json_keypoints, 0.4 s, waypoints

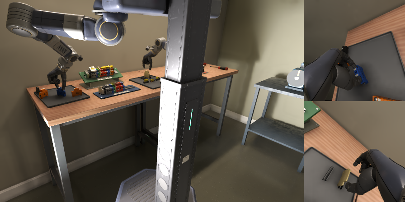R 557 -354 912, 4 0 -100, 100 7 4, 33, tips 15 13 124, 16 79 125, 6 44 74, -10 40 66, -22 39 60. L 537 312 877, 3 2 -100, -88 -46 -4, 13, tips 15 -27 124, 15 -66 125, 6 -43 74, -10 -40 66, -21 -39 59. Base. Camera -579 570 1235, 70 -60 -39, -65 -76 3
{"right": {"points": [552.7, -354.9, 1031.8, 530.8, -356.3, 910.9, 583.7, -352.6, 912.9], "thumb": [14.6, 13.3, 124.3], "index": [15.5, 79.3, 125.4], "middle": [5.9, 43.5, 73.8], "ring": [-10.0, 40.2, 66.0], "little": [-21.5, 38.6, 59.6]}, "left": {"points": [533.4, 309.8, 997.1, 522.8, 304.5, 876.6, 551.8, 319.7, 877.9], "thumb": [15.3, -27.0, 124.5], "index": [15.5, -66.2, 125.2], "middle": [6.3, -43.3, 74.1], "ring": [-9.5, -39.8, 66.3], "little": [-20.9, -39.0, 59.4]}, "base": [0.0, 0.0, 0.000]}

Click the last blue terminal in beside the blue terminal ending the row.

{"right": {"points": [552.7, -355.0, 1031.7, 530.6, -356.4, 910.8, 584.0, -352.6, 912.8], "thumb": [14.7, 13.2, 124.3], "index": [15.7, 79.2, 125.4], "middle": [5.7, 43.4, 73.1], "little": [-21.3, 38.5, 59.6]}, "left": {"points": [533.5, 309.8, 1006.0, 528.6, 307.5, 885.7, 546.3, 316.8, 886.5], "thumb": [16.9, -46.9, 118.1], "index": [18.0, -46.1, 119.1], "middle": [6.4, -43.4, 70.9], "ring": [-9.6, -40.2, 63.1], "little": [-20.3, -39.0, 55.9]}}
